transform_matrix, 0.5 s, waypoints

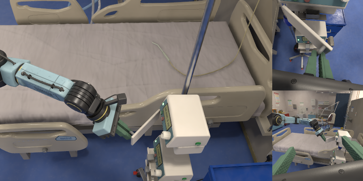R 443 -107 1426, -18 98 -7, 95 19 25, 110. L 438 394 1182, 62 -15 -77, -22 -97 1, 7. Camera 406 -25 1928, 8 62 -78, 100 -8 4
right matrix: -0.260 0.950 -0.175 0.443 0.021 0.187 0.982 -0.107 0.965 0.252 -0.069 1.426; gripper: 0.110
left matrix: 0.753 -0.224 0.619 0.438 -0.165 -0.975 -0.151 0.394 0.637 0.011 -0.771 1.182; gripper: 0.007

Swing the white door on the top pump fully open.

right matrix: -0.260 0.950 -0.175 0.443 0.022 0.187 0.982 -0.107 0.965 0.251 -0.069 1.426
left matrix: 0.749 -0.221 0.624 0.438 -0.170 -0.975 -0.141 0.397 0.640 -0.001 -0.768 1.183; gripper: 0.047
